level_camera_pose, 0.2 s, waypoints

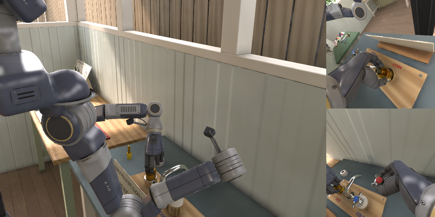R 159 520 824, -42 70 57, 80 0 59, 13, tips 15 27 124, 16 64 125, 6 45 62, -10 43 55, -22 42 51. L -53 645 1033, -1 100 0, 0 0 100, 33, tips 15 -21 124, 24 -69 125, 6 -70 125, -10 -40 59, -21 -40 54. Base. Camera 740, 0 35 94, 100 0 0
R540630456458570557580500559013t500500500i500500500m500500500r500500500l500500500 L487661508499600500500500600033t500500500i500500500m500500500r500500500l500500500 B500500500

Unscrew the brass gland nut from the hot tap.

R540630456458570557580500559000t505538484i508461478 L487661508499600500427499569019t502472492i498512497m499515495r500499498l500499497
